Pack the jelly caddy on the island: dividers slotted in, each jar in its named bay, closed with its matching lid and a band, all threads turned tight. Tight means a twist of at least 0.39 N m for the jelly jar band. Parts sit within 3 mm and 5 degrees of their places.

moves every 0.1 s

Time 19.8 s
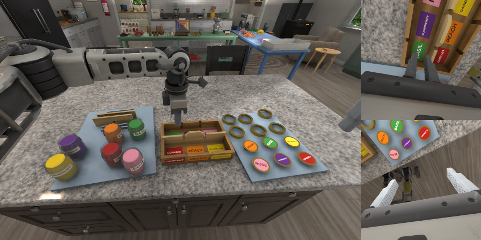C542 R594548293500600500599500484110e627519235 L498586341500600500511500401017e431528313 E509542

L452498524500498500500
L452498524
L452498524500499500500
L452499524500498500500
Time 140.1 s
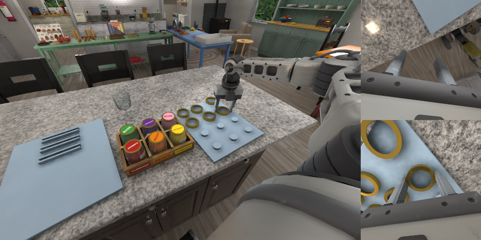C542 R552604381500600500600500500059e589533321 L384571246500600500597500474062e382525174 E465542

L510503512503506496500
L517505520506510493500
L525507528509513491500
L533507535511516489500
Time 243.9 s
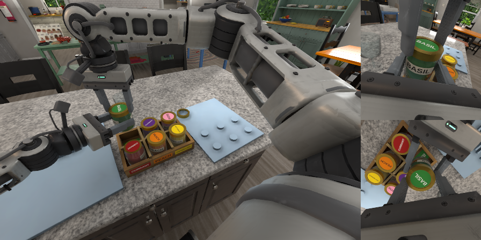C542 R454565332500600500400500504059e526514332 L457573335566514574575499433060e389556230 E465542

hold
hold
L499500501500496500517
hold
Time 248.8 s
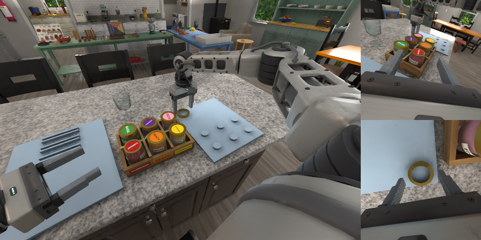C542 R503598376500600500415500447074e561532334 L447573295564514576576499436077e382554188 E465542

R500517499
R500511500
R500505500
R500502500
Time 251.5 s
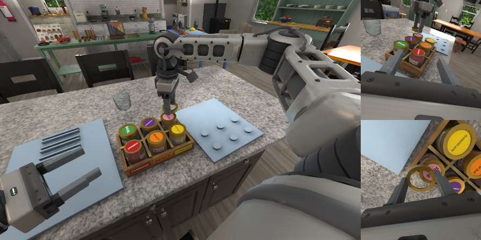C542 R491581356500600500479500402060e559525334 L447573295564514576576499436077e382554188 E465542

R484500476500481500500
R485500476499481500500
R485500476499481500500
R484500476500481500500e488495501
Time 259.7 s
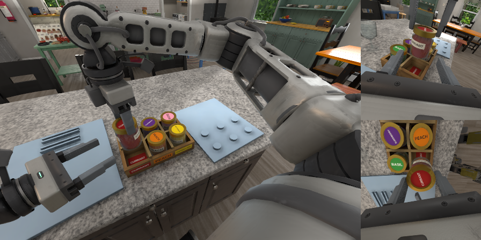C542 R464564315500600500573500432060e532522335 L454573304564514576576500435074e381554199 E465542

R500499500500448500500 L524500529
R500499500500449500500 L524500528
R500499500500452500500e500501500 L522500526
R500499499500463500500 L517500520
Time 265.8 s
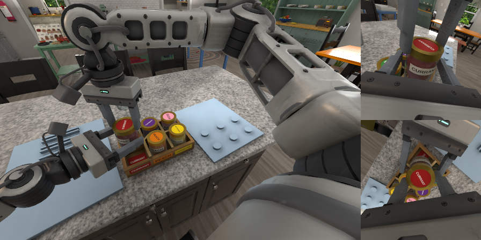C542 R463565315500600500401500515059e533515333 L466573318566514574575500434077e385553222 E465542

hold
L496500497
L492500491
R500502500 L484500481
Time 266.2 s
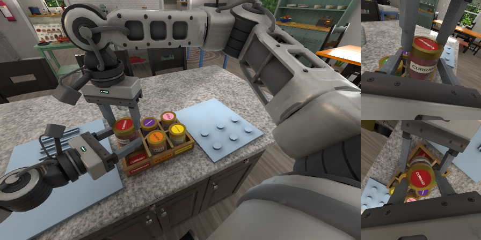C542 R463565315500600500401500516059e533515333 L464573316564514576577500436077e384552220 E465542

R500509500 L475500469
R500520500 L469500463
R500531500 L468500461
R500537501 L473500467e501501452
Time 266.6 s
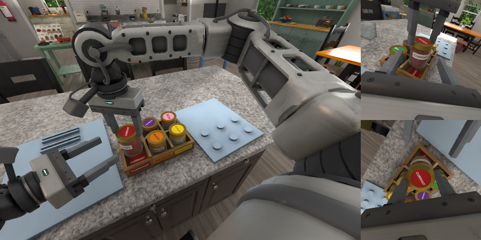C542 R463573315499600500401499516059e533519334 L452573301563514576577500436077e381554198 E465542

R500536500500500499500 L481500477
R500529500e497511501 L489499487
R500520500e500506501 L495500495
R500510500
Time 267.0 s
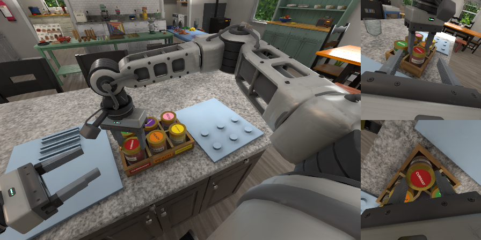C542 R463587315500600500401500516059e532524335 L446573294564514576577500436077e382553188 E465542

R501503499
R500502499500500500510
R500502500500500500509
hold
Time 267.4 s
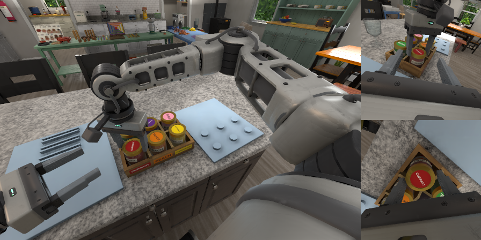C542 R463588315500600500401500516068e532525335 L446573295564514576577500436077e382554188 E465542

hold
hold
hold
R500493500
R500485500
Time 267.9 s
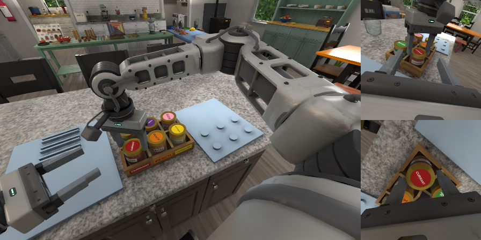C542 R463586315500600500401500516068e532524335 L446573295564514576577500436077e382554188 E465542

R502472502
R504463505
R508460509
R511463512
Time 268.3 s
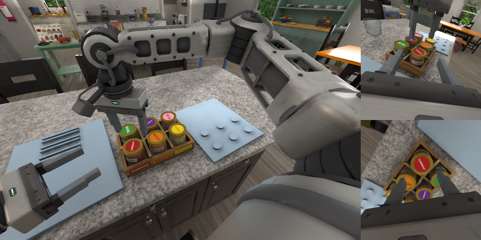C542 R466571318500600500401500516068e535518335 L446573295564514576577500436077e382554188 E465542

R509472512
R506483508
R503492504
hold
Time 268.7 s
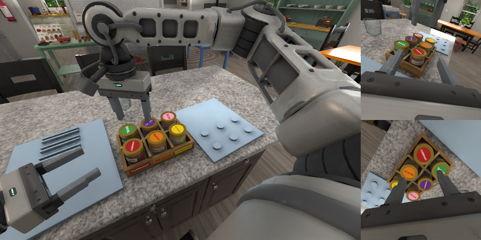C542 R468564321500600500401500516068e539515334 L446573295564514576577500436077e382554188 E465542

hold
hold
hold
hold
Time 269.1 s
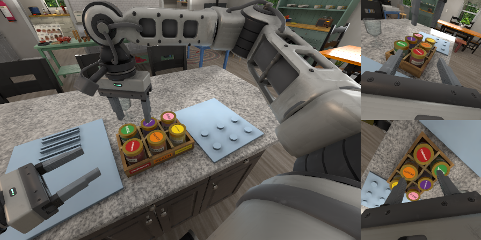C542 R468564321500600500401500516068e539515334 L446573295564514576577500436077e382554188 E465542

hold
hold
hold
hold
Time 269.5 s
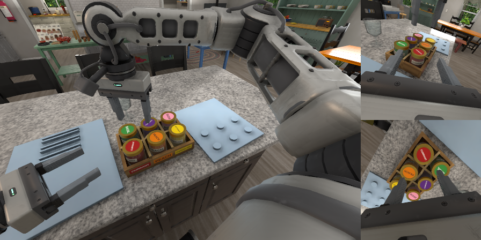C542 R468564321500600500401500516068e539515334 L446573295564514576577500436077e382554188 E465542

done
